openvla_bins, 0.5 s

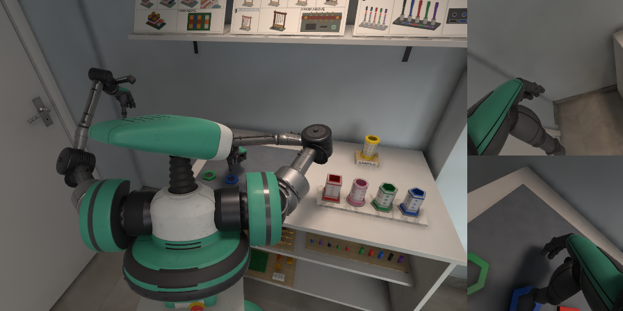R 2 47 1187, 5 81 58, 32 -56 76, 63, tips 15 8 125, 24 86 126, 6 86 125, -10 40 66, -21 39 60. L -463 -196 1153, 5 81 58, 1 59 -81, 96, tips 15 12 123, 21 -106 124, 4 -106 125, -13 -107 122, -28 -104 102. Base. Camera 784, -5 -81 -59

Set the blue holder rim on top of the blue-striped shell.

128 128 127 128 128 128 169 128 128 128 128 128 128 128 128 128 128 128 128 128 128 128 128 128 127 128 128 128 255 128 128 128 128 128 128 128 128 128 128 128 128 128 128 128 82 147 126
